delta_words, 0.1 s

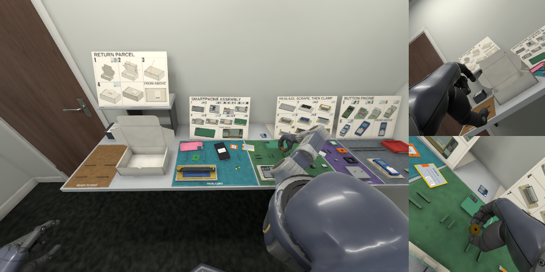R 482 599 587, 0 100 0, -19 0 98, 16, tips 15 30 124, 24 62 125, 5 61 125, -10 42 56, -22 42 51. L -442 490 119, 11 57 81, -8 82 -57, 42, tips 15 -8 118, 15 -86 119, 7 -44 74, -10 -40 66, -21 -39 60. Base. Head -30 40. Camera 664, 0 65 76, 100 0 0

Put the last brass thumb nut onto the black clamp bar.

R left 22 up 2 near 7 ccw 3 close 15t500519494i499492497m500490496r500500500l500500501 L right 0 tipaway 0 open 1t500500500i500500500m500500500r500500500l500500500 B500500500 E501500
